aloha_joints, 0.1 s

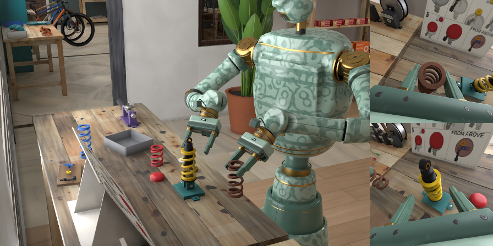R joints 48 29 -58 113 41 -84 -109, 544 -71 151, 74 26 -62, 34 -94 0, 78. L joints 64 42 -71 107 44 -70 -103, 599 157 167, 78 -18 -60, -23 -97 -1, 51. Torso joints 386. Base. Camera 1531 946 745, -64 -69 -33, -73 68 -1
[1.111, 0.733, -1.238, 1.864, 0.771, -1.229, -1.799, 0.46, 0.831, 0.509, -1.007, 1.975, 0.713, -1.472, -1.903, 0.71, 0.386, 0.000, 0.000, 0.000]

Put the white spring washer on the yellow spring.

[1.112, 0.733, -1.237, 1.867, 0.771, -1.233, -1.796, 0.37, 0.702, 0.576, -0.996, 2.093, 0.634, -1.538, -1.802, 0.71, 0.386, 0.000, 0.000, 0.000]
